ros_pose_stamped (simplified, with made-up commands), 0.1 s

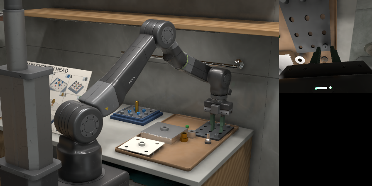R 692 -216 51, 0 0 -100, 2 -100 0, 28. Base. Camera -892 -849 677, 81 52 -27, 55 -84 1
pose: {position: {x: 0.6919, y: -0.2157, z: 0.0513}, orientation: {x: -1.000, y: -0.009, z: -0.002, w: 0.000}}
gripper: {position: 0.0284}
base: {forward: 0.0000, left: 0.0000, turn_left: 0.000}

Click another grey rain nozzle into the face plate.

pose: {position: {x: 0.6916, y: -0.2154, z: 0.0449}, orientation: {x: -1.000, y: -0.009, z: -0.003, w: 0.000}}
